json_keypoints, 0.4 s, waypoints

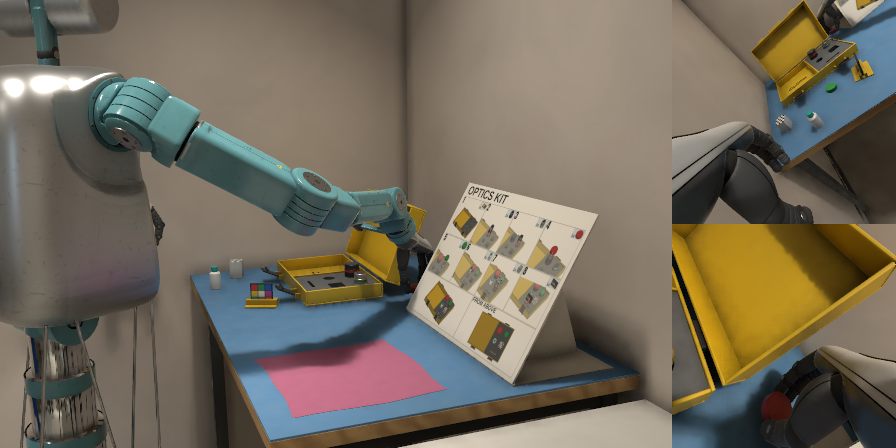R 621 -409 38, 0 0 -100, 98 -19 0, 33, tips 15 23 124, 22 70 125, 4 71 125. L 363 198 123, 0 0 -100, -91 41 0, 56, tips 15 -11 124, 21 -82 125, 4 -82 125. Base. Camera -705 -1182 480, 79 59 -19, 59 -81 -3
{"right": {"points": [621.1, -409.3, 157.6, 595.4, -404.6, 37.6, 647.0, -414.4, 37.7], "thumb": [15.2, 22.9, 124.2], "index": [21.7, 69.7, 125.3], "middle": [4.0, 71.2, 125.1]}, "left": {"points": [362.8, 198.2, 242.5, 328.6, 213.6, 122.4, 397.8, 182.3, 122.7], "thumb": [15.3, -11.3, 124.3], "index": [21.1, -82.2, 125.2], "middle": [4.3, -82.2, 125.3]}, "base": [0.0, 0.0, 0.000]}

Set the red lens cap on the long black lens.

{"right": {"points": [575.2, -356.6, 228.8, 556.0, -353.8, 108.9, 593.1, -359.4, 108.7], "thumb": [15.4, 36.0, 121.2], "index": [20.7, 61.2, 123.0], "middle": [4.0, 67.2, 124.0]}, "left": {"points": [362.6, 198.3, 242.6, 328.5, 213.6, 122.4, 397.5, 182.4, 122.8], "thumb": [15.5, -11.6, 124.3], "index": [21.0, -81.8, 125.2], "middle": [4.3, -82.4, 125.3]}}
